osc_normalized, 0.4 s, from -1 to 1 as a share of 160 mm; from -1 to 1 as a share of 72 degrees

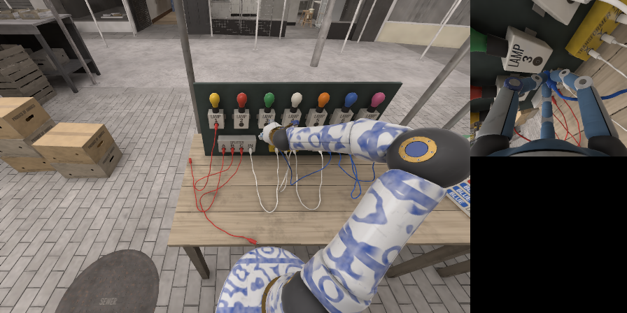R 668 -1 270, 84 2 -54, -54 1 -84, 10, tips 0 -11 146, 13 4 146, -14 4 147. Base. Head 0 46. Camera 20 151 775, 70 0 -72, 0 -100 0

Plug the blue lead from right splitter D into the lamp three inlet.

[0.114, -0.010, -0.002, 0.003, -0.011, 0.007, 1.00, 0.000, 0.011, -0.008, -0.012, -0.006, -0.013, 0.019, -0.012, -0.012, 0.000, 0.000, 0.000, 0.000, 0.000]
